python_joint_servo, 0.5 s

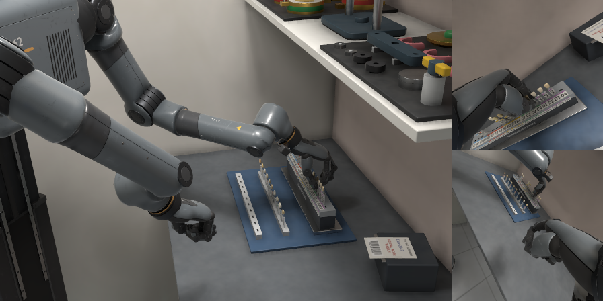R joints 93 47 -120 103 -118 9 -145, 442 -18 157, 1 0 -100, 46 89 0, 0, tips 36 77 95, 30 110 121, 6 41 65, -13 37 59. L joints 6 23 -7 85 -8 -59 52, 585 410 105, 7 4 -100, -81 -58 -8, 8, tips 23 -41 123, 24 -54 124, 6 -76 125, -15 -76 121. Torso joints 876. Base. Camera 890 -783 804, -38 81 -44, 91 41 -4
right.servo_j([1.615, 0.822, -2.095, 1.803, -2.059, 0.165, -2.530])
right.gripper.move(0.000)
right.move_thumb(0.036, 0.077, 0.095)
right.move_index(0.030, 0.110, 0.121)
right.move_middle(0.006, 0.041, 0.065)
right.move_ring(-0.013, 0.037, 0.059)
left.servo_j([0.104, 0.396, -0.130, 1.485, -0.142, -1.029, 0.907])
left.gripper.move(0.008)
left.move_thumb(0.023, -0.041, 0.123)
left.move_index(0.024, -0.054, 0.124)
left.move_middle(0.006, -0.076, 0.125)
left.move_ring(-0.015, -0.076, 0.121)
torso.move(0.876)
base.move(0.000, 0.000, 0.000)

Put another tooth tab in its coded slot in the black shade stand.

right.servo_j([1.616, 0.820, -2.096, 1.801, -2.058, 0.164, -2.530])
right.move_index(0.029, 0.110, 0.121)
right.move_middle(0.006, 0.040, 0.065)
left.servo_j([0.105, 0.394, -0.131, 1.472, -0.146, -1.018, 0.911])
left.gripper.move(0.014)
left.move_thumb(0.023, -0.025, 0.125)
left.move_index(0.025, -0.060, 0.125)
left.move_middle(0.006, -0.075, 0.125)
left.move_ring(-0.016, -0.076, 0.121)
